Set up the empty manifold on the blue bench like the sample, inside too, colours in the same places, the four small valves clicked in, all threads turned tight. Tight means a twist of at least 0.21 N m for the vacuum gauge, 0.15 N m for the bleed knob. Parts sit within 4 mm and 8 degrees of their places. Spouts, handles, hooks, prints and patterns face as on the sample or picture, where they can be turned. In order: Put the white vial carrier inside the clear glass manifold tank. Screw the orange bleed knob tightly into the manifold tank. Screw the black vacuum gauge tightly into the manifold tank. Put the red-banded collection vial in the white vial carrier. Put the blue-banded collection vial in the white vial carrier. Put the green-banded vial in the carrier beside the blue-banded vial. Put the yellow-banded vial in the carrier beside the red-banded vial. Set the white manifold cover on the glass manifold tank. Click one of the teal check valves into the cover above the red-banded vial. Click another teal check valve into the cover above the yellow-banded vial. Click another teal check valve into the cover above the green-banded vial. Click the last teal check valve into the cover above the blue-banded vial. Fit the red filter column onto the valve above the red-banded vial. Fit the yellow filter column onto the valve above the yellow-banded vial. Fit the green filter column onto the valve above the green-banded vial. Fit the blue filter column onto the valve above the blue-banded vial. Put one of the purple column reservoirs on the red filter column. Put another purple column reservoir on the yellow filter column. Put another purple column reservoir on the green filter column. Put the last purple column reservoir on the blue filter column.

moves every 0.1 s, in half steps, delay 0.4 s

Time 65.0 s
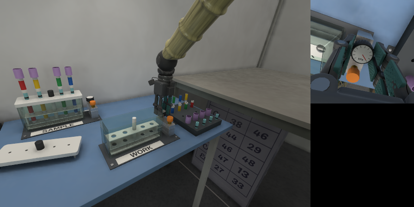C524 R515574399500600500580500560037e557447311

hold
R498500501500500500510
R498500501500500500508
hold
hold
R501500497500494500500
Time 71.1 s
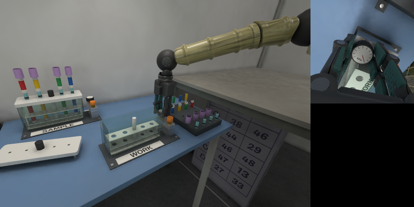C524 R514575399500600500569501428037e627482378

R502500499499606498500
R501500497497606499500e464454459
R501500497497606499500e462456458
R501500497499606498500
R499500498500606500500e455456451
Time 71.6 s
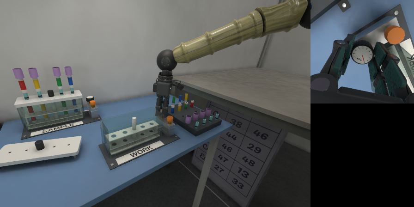C524 R515575400500600501468501405037e621470370

R499500498500606500500
R499500498500606500500
R499500498500606500500e443464444
R499500498500606500500
R499500498500606500500
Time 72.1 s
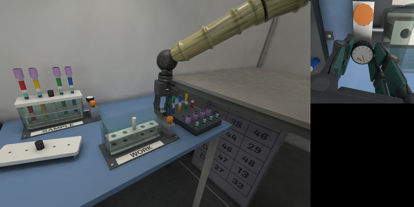C524 R515575400500600500403500476037e610458357

R499500498500604500500e434476440
R499500498500604500500
R499500498499606498500e428484439
R497500499501606497500
R497500499499604498500e425496441
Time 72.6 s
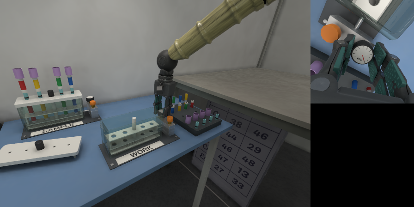C524 R515575400500600500428500569037e594448342

R497502499500604500500
R498502501500606500500e426506443
R498502501499604498500
R498502501500570500500
R498502501500528500500
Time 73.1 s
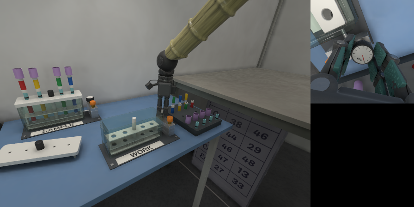C524 R515575399500600500518500598037e575444326

R498502501500504500500
hold
R500500500500500500500
hold
hold
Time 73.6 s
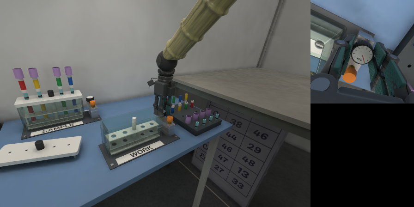C524 R515575399500600500572500569037e561446314

hold
R498500501500498500510
R500500500500500500507
R500500500500500500500
R499500498
hold
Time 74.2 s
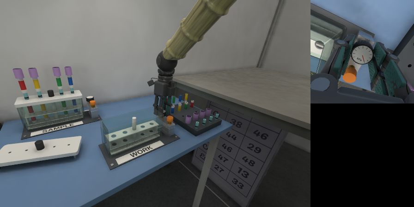C524 R515575399500600500572500569037e560446314

R500500500500470500500
R500500500500428500500
R501500502500402500500e569490553
R500500500500394500500
R500498500500394500500e575498559
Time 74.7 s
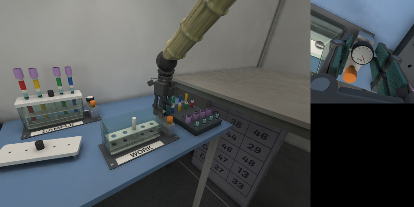C524 R515575399500600500571500571044e560446314

R499498498500394500500
R500498500500396500500e575508562
R500500500500396500500
R500500500500394500500e572520561
R501500497500396500500
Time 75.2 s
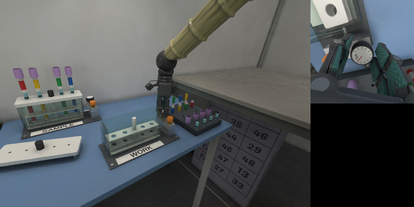C524 R515575399500600500486500599044e577445327

R500498500500396500500e566528560
R500498500500396500500
R500500500500396500500e562536560
R499500498500396500500
R499500498500394500500
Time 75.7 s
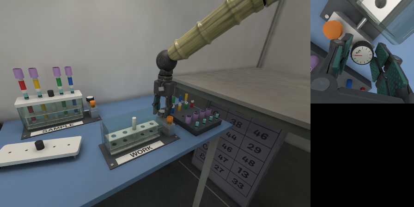C524 R515575399500600500409500542044e595449343

R500500500500394500500e549546552
R500500500500394500500
R502500499500396500500e543550549
R499500498500394500500
R499500498500396500500
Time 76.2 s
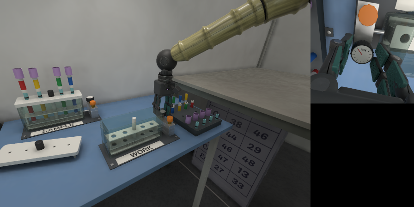C524 R514575399500600501415501447044e611458358

R499500498500396500500e530546536
R499500498500394500500
R500500500500394500500e526546533
R500500500500394500500
R500500500500394500500e519542526
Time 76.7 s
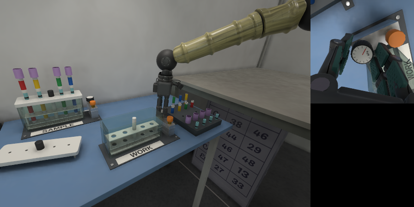C524 R515575399500600500497500400044e621471370

R500500500500396500500
R499500498500396500500e515540524
R499500498500394500500
R500500500501394502500e513538520
R500500500501394502500
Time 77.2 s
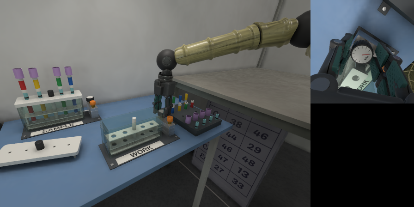C524 R515575400500600500577500436044e628483379

R502500499500394500500e511534517
R499500498500396500500
R499502498502422499500
R499500498500464500500
R499498498500492500500
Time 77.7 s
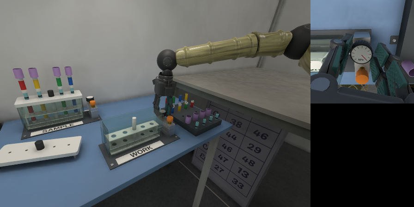C524 R515575400500600500592500538044e631493384

Re504506502
hold
hold
R500500500500500500488
hold
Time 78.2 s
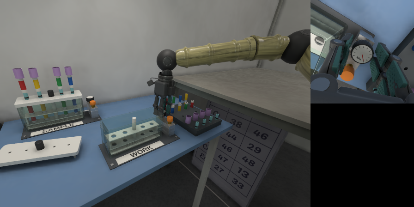C524 R515575400500600500566500575044e632497386

hold
hold
hold
R500500500500528500500
R500500500500570500500e496480490
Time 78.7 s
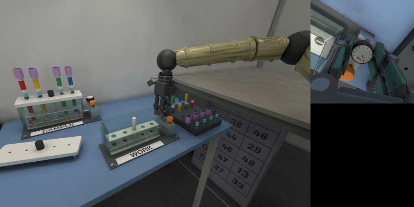C524 R515575399500600500566500575037e632498387

R500500500500598500500
R500500500500606500500e492468484
R500500500500606500500
R500500500500606500500e488466481
R500500500500606500500
R500500500498606501500e487464480
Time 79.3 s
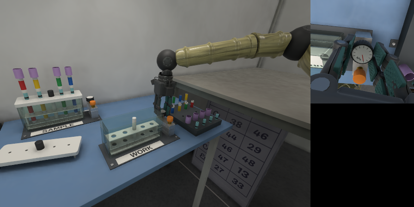C524 R515575399500600500595500531037e631494385

R500500500500606500500
R500500500499604498500e482460476
R500500500499606498500
R502500499499606498500e479458471
R502500499499606498500
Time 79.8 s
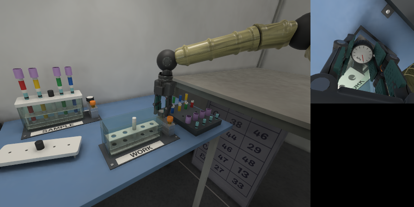C524 R514575399499600500578501437037e628485380

R502500499499604498500e471456466
R500500500499604498500
R499500498499604498500e465454460
R499500498499606498500
R499500498500606500500e459454455
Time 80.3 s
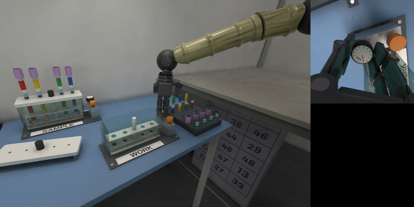C524 R514575400499600500490500400037e623473372

R499500498500604500500
R499500498498606501500
R499500498500606500500e447458446
R499500498500604500500
R499500498500604500500
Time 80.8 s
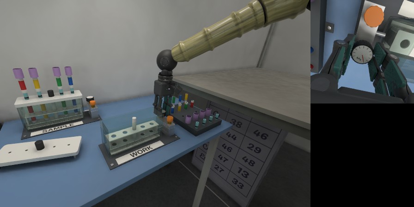C524 R515575400500600501412500453037e613461361

R499500498499604498500e436470441
R499500498499606498500
R499500498500606500500e434478440
R499500498500604500500
R499500498499602498500
